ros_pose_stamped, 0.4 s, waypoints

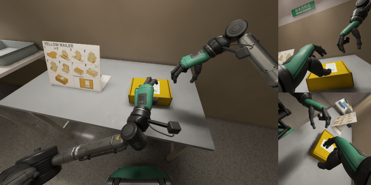R 499 -212 981, -1 -2 -100, 9 100 -2, 63, tips 15 7 124, 23 86 126, 7 86 126, -10 40 66, -21 39 60. L 438 -72 967, 68 -45 -58, -70 -15 -70, 56, tips 15 -11 125, 24 -82 126, 7 -82 125, -10 -40 66, -22 -39 59. Base. Head 0 38. Camera 154 0 1265, 68 0 -73, 0 -100 0
right_pose: {position: {x: 0.4986, y: -0.2119, z: 0.9809}, orientation: {x: -0.043, y: -0.999, z: 0.011, w: 0.002}}
right_gripper: {position: 0.0634}
right_thumb: {thumb_x: 0.0146, thumb_y: 0.0074, thumb_z: 0.1244}
right_index: {index_x: 0.0233, index_y: 0.0857, index_z: 0.1257}
right_middle: {middle_x: 0.0067, middle_y: 0.0859, middle_z: 0.1257}
right_ring: {ring_x: -0.0098, ring_y: 0.0399, ring_z: 0.0656}
right_little: {little_x: -0.0212, little_y: 0.0395, little_z: 0.0599}
left_pose: {position: {x: 0.4385, y: -0.0720, z: 0.9673}, orientation: {x: -0.613, y: 0.644, z: -0.446, w: 0.103}}
left_gripper: {position: 0.0564}
left_thumb: {thumb_x: 0.0147, thumb_y: -0.0109, thumb_z: 0.1248}
left_index: {index_x: 0.0240, index_y: -0.0823, index_z: 0.1255}
left_middle: {middle_x: 0.0067, middle_y: -0.0822, middle_z: 0.1248}
left_ring: {ring_x: -0.0101, ring_y: -0.0403, ring_z: 0.0657}
left_little: {little_x: -0.0216, little_y: -0.0394, little_z: 0.0593}
base: {forward: 0.0000, left: 0.0000, turn_left: 0.000}
head: {pan: 0.001, tilt: 0.664}

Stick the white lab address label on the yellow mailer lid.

finished: true
